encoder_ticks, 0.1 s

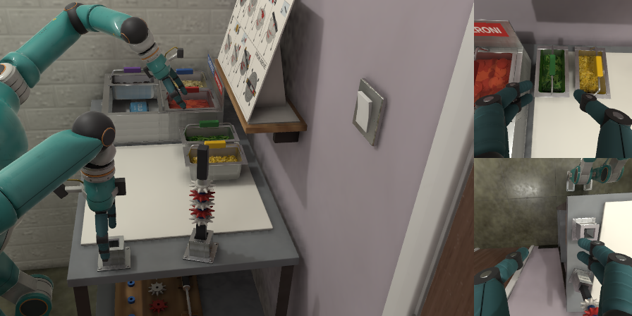R joints 114 108 -62 128 -64 98 140, 364 -328 989, 0 0 -100, 0 100 0, 77, tips 0 -47 146, 12 46 147, -12 46 147. L joints 135 83 -84 114 -93 78 -29, 567 219 1037, 53 -1 -85, -3 -100 -1, 64, tips 0 41 145, 12 -40 147, -12 -40 147. Torso joints 373. Base. Camera 438 -1108 1631, 19 84 -51, 98 -19 5
3343,3279,1340,3505,1325,3159,3645,77,0,-47,146,12,46,147,-12,46,147,3587,2990,1093,3348,991,2940,1718,64,0,41,145,12,-40,147,-12,-40,147,373,0,0,2048

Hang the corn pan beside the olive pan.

3344,3279,1340,3504,1326,3160,3644,77,0,-48,146,12,46,147,-12,46,147,3606,2885,1067,3299,972,2930,1776,65,0,41,145,12,-40,147,-12,-40,147,372,0,0,2048
